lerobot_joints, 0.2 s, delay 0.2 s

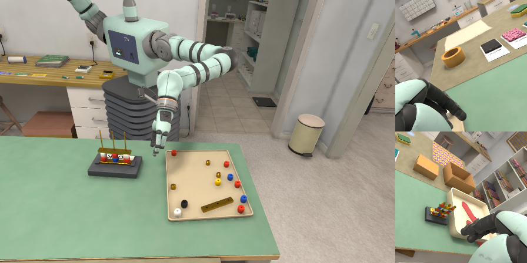R joints 150 47 -85 89 -108 111 -142, 406 4 473, 0 0 -100, 100 0 0, 81, tips 13 -10 103, 18 89 104, 3 90 105. L joints -5 93 7 105 73 -65 103, 477 549 121, 29 -14 -95, -61 -79 -7, 22, tips 12 -15 104, 13 -63 105, 5 -36 62. Torso joints 238. Base. Camera 882 936 536, -73 -44 -53, -56 82 9
{"right_j1.pos": 150.3, "right_j2.pos": 47.1, "right_j3.pos": -85.1, "right_j4.pos": 88.9, "right_j5.pos": -107.9, "right_j6.pos": 111.4, "right_j7.pos": -142.4, "right_grip.pos": 100, "right_thumb_x.pos": 12.6, "right_thumb_y.pos": -10.3, "right_thumb_z.pos": 103.3, "right_index_x.pos": 17.8, "right_index_y.pos": 89.0, "right_index_z.pos": 104.3, "right_middle_x.pos": 3.4, "right_middle_y.pos": 89.6, "right_middle_z.pos": 105.3, "left_j1.pos": -4.8, "left_j2.pos": 93.5, "left_j3.pos": 6.6, "left_j4.pos": 104.6, "left_j5.pos": 72.7, "left_j6.pos": -64.8, "left_j7.pos": 102.7, "left_grip.pos": 27, "left_thumb_x.pos": 12.3, "left_thumb_y.pos": -15.1, "left_thumb_z.pos": 104.5, "left_index_x.pos": 12.8, "left_index_y.pos": -63.5, "left_index_z.pos": 105.3, "left_middle_x.pos": 5.5, "left_middle_y.pos": -36.2, "left_middle_z.pos": 62.3, "t1.pos": 238.1, "forward.pos": 0.0, "left.pos": 0.0, "turn_left.pos": 0.0}

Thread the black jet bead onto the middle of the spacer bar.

{"right_j1.pos": 150.0, "right_j2.pos": 47.1, "right_j3.pos": -85.1, "right_j4.pos": 89.1, "right_j5.pos": -107.9, "right_j6.pos": 111.2, "right_j7.pos": -142.1, "right_grip.pos": 100, "right_thumb_x.pos": 12.6, "right_thumb_y.pos": -10.3, "right_thumb_z.pos": 103.3, "right_index_x.pos": 17.8, "right_index_y.pos": 89.0, "right_index_z.pos": 104.3, "right_middle_x.pos": 3.4, "right_middle_y.pos": 89.6, "right_middle_z.pos": 105.3, "left_j1.pos": -11.1, "left_j2.pos": 82.9, "left_j3.pos": 13.1, "left_j4.pos": 96.4, "left_j5.pos": 63.0, "left_j6.pos": -56.3, "left_j7.pos": 106.5, "left_grip.pos": 16, "left_thumb_x.pos": 12.9, "left_thumb_y.pos": -19.3, "left_thumb_z.pos": 104.0, "left_index_x.pos": 13.3, "left_index_y.pos": -57.7, "left_index_z.pos": 104.9, "left_middle_x.pos": 5.5, "left_middle_y.pos": -36.4, "left_middle_z.pos": 61.9, "t1.pos": 240.3, "forward.pos": -0.1, "left.pos": 0.0, "turn_left.pos": 0.0}
